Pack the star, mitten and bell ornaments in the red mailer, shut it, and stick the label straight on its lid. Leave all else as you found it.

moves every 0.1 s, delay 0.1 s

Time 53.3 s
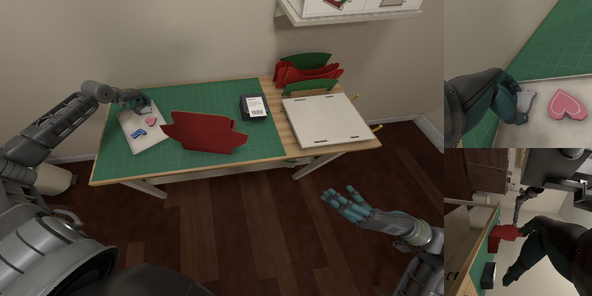C564 R585616266462538584409470473096t515488623i521606624m504606625r487607622e587636164 L399650376500600500461500408042t515488624i523419626m506441626r490459566e361592269

Lm500506499
Lt500495500i500501500m500502499
Lt500490499i500504499m500502498r500500498
Lt500488499i500505499r500500497
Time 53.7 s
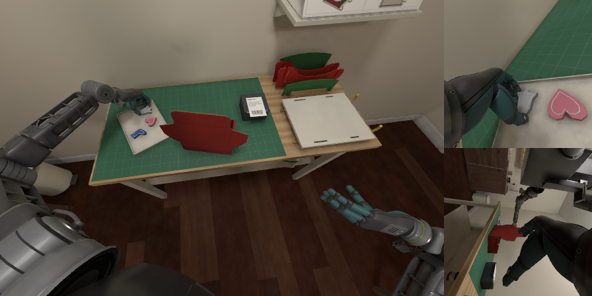C564 R585616266462538584409470473096t515488623i521606624m504606625r487607622e587636164 L399650376500600500461500408040t515488624i523419626m507446626r490459566e361592269

Lt500491499
Lt500493500m499503499r500500497
Lr500500497
hold
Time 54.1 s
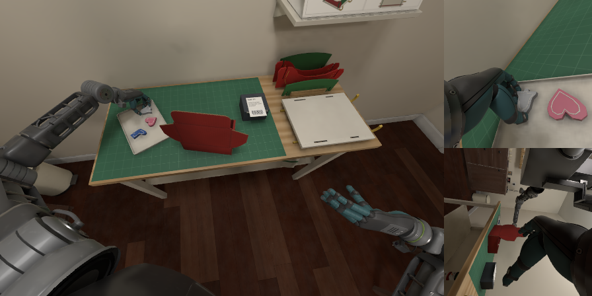C564 R585616266462538584409470473096t515488623i521606624m504606625r487607622e587636164 L399650376500600500461500408038t515486624i524419625m506446625r490459563e361592269

L500498500m500501499r500499497
L500487500
L500474500
L502460499500501500500
